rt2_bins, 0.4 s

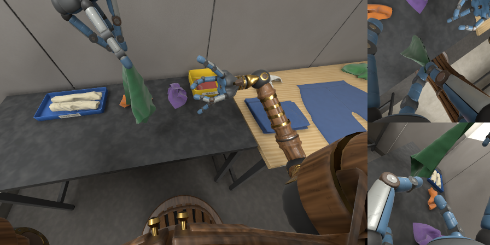R 557 -145 231, 0 100 -9, 100 0 0, 40, tips 0 -30 179, 146 0 157, 0 29 179, -146 0 157. L 559 98 442, 0 -33 -94, 27 -91 32, 0, tips 0 4 181, 115 0 177, 1 -12 183, -115 0 177. Base. Head -10 54. Camera 108 -13 649, 58 -10 -81, -17 -99 0

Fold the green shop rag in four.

0 128 135 129 134 128 128 203 128 128 128 128 128 128 128 128 128 128 128 128 128 128 128 129 112 83 255 128 128 128 128 128 128 128 128 128 128 128 128 128 128 128 128 128
